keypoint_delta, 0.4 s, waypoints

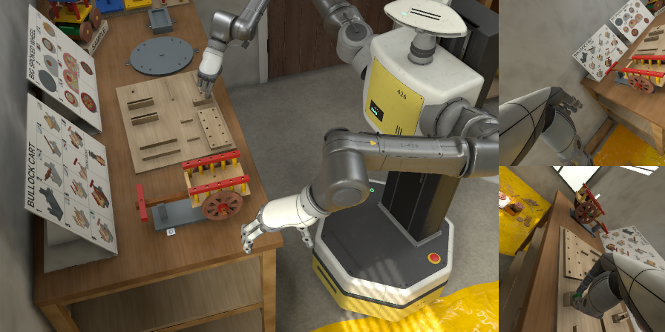R -178 1124 1352, -26 96 2, -25 -5 -97, 0, tips 16 38 134, 18 61 136, 7 47 69, -11 46 61. L 32 880 592, 0 100 0, 100 0 -5, 104, tips 9 10 133, 25 -112 135, 7 -113 135, -11 -113 131. Base. Camera 1174, -3 74 67, 100 3 0

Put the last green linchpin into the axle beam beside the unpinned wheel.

R502457496500501504498500495t501509497i501491497m500500500r500499500 L500500500 B500500500
